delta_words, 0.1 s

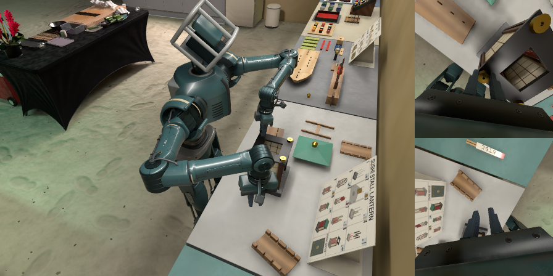R 130 766 541, 0 100 1, -99 0 -11, 21. L 230 848 995, -1 100 0, 8 0 -100, 24. Base. Camera 1086, -2 66 75, 100 4 0

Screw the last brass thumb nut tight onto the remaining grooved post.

R right 0 L right 1 down 1 cw 2 close 24 B500500500
